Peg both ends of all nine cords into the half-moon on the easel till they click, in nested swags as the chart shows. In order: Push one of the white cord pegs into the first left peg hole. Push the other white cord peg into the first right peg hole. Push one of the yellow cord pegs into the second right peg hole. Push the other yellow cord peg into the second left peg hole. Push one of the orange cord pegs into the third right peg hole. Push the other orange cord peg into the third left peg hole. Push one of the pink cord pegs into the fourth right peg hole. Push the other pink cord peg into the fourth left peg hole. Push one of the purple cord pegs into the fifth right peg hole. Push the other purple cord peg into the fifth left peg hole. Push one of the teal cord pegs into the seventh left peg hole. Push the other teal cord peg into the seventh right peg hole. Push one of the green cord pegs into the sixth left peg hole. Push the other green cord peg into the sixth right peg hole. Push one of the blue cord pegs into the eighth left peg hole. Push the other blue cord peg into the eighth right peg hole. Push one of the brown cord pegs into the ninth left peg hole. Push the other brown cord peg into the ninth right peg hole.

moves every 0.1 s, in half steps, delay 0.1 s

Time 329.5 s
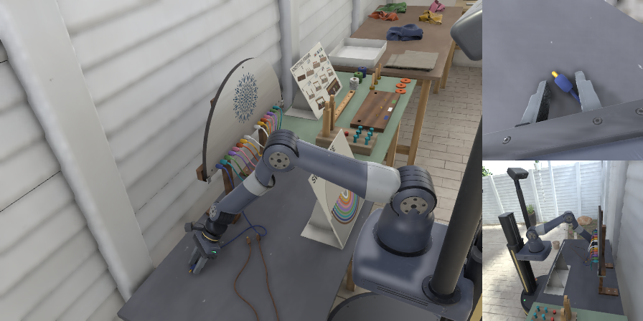C535 R429759462446580473456500590036e512646464

hold
hold
hold
hold
hold
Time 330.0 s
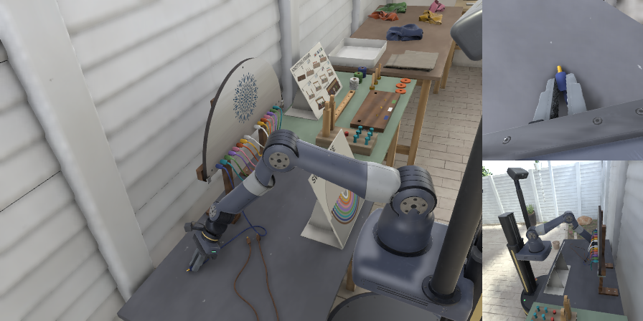C535 R429759462446580473456500590013e512646464

R502494499
R502482499
R503466500
R503446500
R501432502
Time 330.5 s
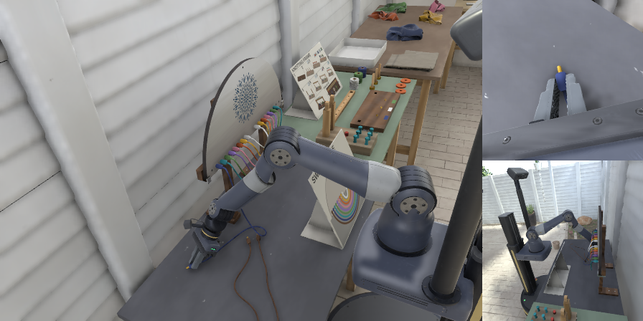C535 R429754462446580473456500590013e513643464

R501444502
R501466502
R503484500
hold
R502498499
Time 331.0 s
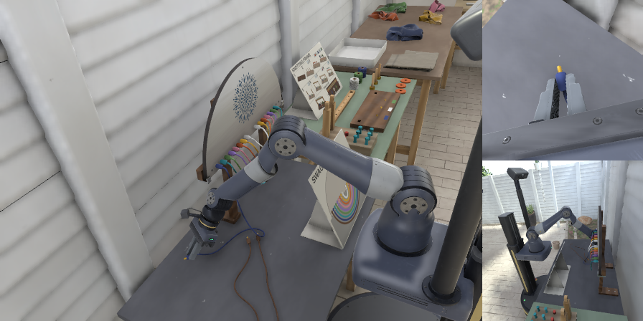C535 R429744462446580473456500590013e516635463

hold
hold
R520486502500502500500
R538472506498506501500
R555456507500512503500
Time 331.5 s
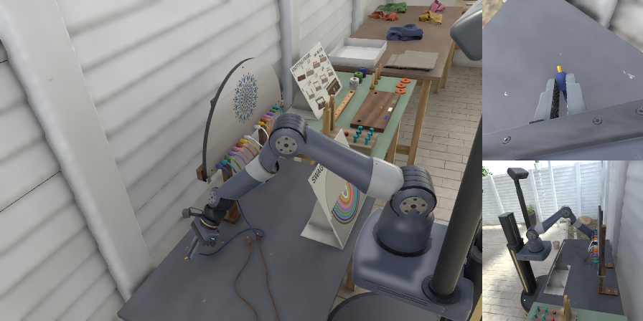C535 R431742462446580474457500590013e517633463

R570448508498516501500
R582440509497518503500
R586438511498520504500
R585436516500522503500
R586434524498522501500
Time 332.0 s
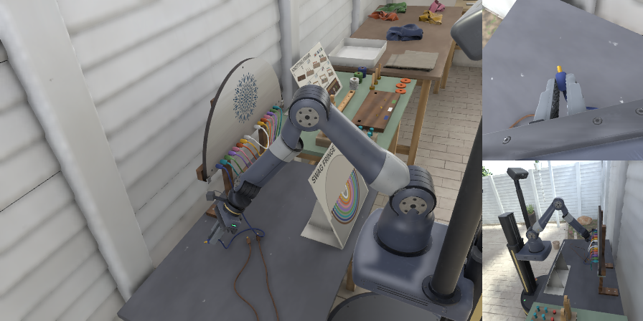C535 R451727465440578482473501596013e530613461

R580434533498522501500
R577434541500524503500
R569434555501526502500
R563436565501526502500
R558438572502526499500
